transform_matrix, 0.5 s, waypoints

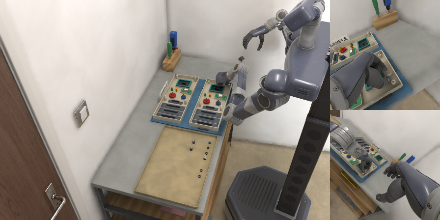R 353 -387 232, 11 22 -97, 84 50 21, 66, tips 14 6 125, 21 87 126, 4 87 125, -12 88 122, -28 89 109. L 455 -226 40, 4 -37 -93, -100 -8 -1, 8, tips 15 -30 124, 15 -64 125, 7 -44 74, -10 -40 66, -22 -39 59. Base. Camera -84 1281 1228, 41 -63 -66, -86 -51 -5
right matrix: -0.533 0.839 0.107 0.353 0.835 0.502 0.224 -0.387 0.134 0.209 -0.969 0.232; gripper: 0.066; thumb: 0.014 0.006 0.125; index: 0.021 0.087 0.126; middle: 0.004 0.087 0.125; ring: -0.012 0.088 0.122; little: -0.028 0.089 0.109
left matrix: 0.073 -0.997 0.039 0.455 -0.925 -0.083 -0.372 -0.226 0.374 -0.009 -0.928 0.040; gripper: 0.008; thumb: 0.015 -0.030 0.124; index: 0.015 -0.064 0.125; middle: 0.007 -0.044 0.074; ring: -0.010 -0.040 0.066; little: -0.022 -0.039 0.059
base: 0.000 0.000 0.000

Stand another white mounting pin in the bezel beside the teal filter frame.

right matrix: -0.533 0.839 0.107 0.353 0.835 0.502 0.224 -0.387 0.134 0.209 -0.969 0.231; thumb: 0.015 0.006 0.125; ring: -0.012 0.089 0.122; little: -0.027 0.090 0.109
left matrix: 0.060 -0.998 0.034 0.455 -0.924 -0.069 -0.376 -0.230 0.377 -0.009 -0.926 0.026; little: -0.021 -0.039 0.058
